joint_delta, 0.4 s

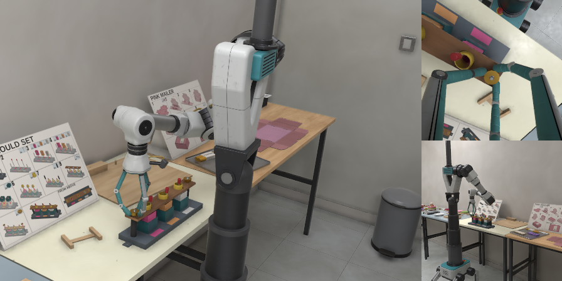R joints 30 25 -59 114 -140 106 162, 313 -9 905, 0 0 -100, 11 99 0, 22, tips 0 -17 198, 17 0 198, -10 16 198. Torso joints 540. Base. Camera -386 1265 1705, 32 -88 -35, -92 -38 9

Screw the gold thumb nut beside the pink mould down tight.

R497494516509500519541506t500496500i502502500m496502500 B500500500
